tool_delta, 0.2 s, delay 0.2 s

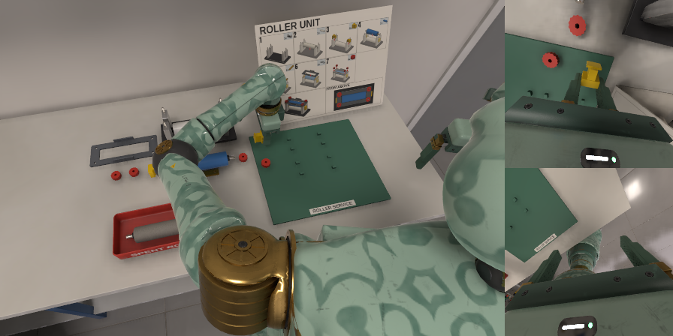R 427 517 325, 0 100 0, 99 0 -16, 110. L 42 676 529, 0 100 -1, -20 1 98, 27. Base. Camera 1584, 0 85 53, 100 0 0

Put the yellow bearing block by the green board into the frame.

R500500500 L548549434500500499490 B500500500
